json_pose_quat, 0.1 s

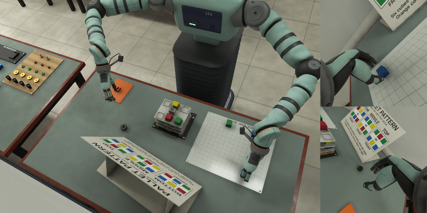R 560 -248 150, -5 14 -99, 94 33 0, 38, tips 12 13 105, 18 64 105, 3 64 105. L 629 388 46, 0 0 -100, -100 0 0, 38, tips 13 -14 104, 18 -65 106, 4 -65 105. Base. Camera 1018 314 1008, -46 -32 -83, -44 89 -11
{"right": {"position": [0.560, -0.248, 0.150], "rotation": [0.059, -0.577, -0.814, -0.043], "gripper": 0.038, "thumb": [0.012, 0.013, 0.105], "index": [0.018, 0.064, 0.105], "middle": [0.003, 0.064, 0.105]}, "left": {"position": [0.629, 0.388, 0.046], "rotation": [0.001, -0.709, 0.706, 0.001], "gripper": 0.038, "thumb": [0.013, -0.014, 0.104], "index": [0.018, -0.065, 0.106], "middle": [0.004, -0.065, 0.105]}, "base": [0.000, 0.000, 0.000]}

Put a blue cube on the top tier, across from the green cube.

{"right": {"rotation": [0.060, -0.577, -0.814, -0.042], "gripper": 0.039, "thumb": [0.013, 0.013, 0.105], "index": [0.018, 0.065, 0.105]}, "left": {"position": [0.629, 0.386, 0.047]}}
